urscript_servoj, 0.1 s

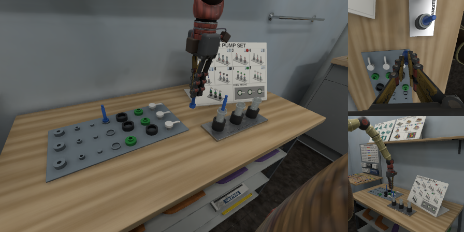R joints 4 28 39 85 1 27 -106, 594 -36 164, 1 1 -100, -98 -19 -1, 9. Torso joints 409. Base. Camera 156 201 397, 76 -29 -57, -32 -95 6
servoj([0.0696, 0.4833, 0.6753, 1.4915, 0.0180, 0.4799, -1.8464])
rq_move(237)
set_torso([0.409])
set_base([0.000, 0.000, 0.0000])

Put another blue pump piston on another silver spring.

servoj([0.1671, 0.4676, 0.6680, 1.4992, 0.0011, 0.4972, -1.9291])
rq_move(239)
set_base([0.000, 0.000, 0.0002])
